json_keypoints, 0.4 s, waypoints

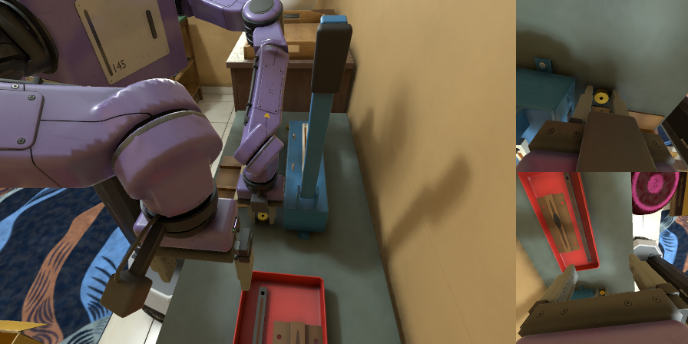R 482 -328 196, 0 0 -100, -96 -29 0, 94. L 454 -88 16, -2 6 -100, -96 -29 0, 34. Base. Camera 624 -451 524, -32 67 -67, 91 40 -4
{"right": {"points": [481.8, -327.7, 316.0, 536.1, -311.3, 195.9, 427.0, -344.4, 196.1]}, "left": {"points": [456.2, -95.3, 136.0, 427.7, -95.4, 16.3, 479.4, -79.7, 16.2]}, "base": [0.0, 0.0, 0.000]}

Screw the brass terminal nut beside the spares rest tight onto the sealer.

{"left": {"points": [456.5, -94.5, 145.8, 435.3, -92.4, 26.1, 472.6, -81.1, 26.0]}}
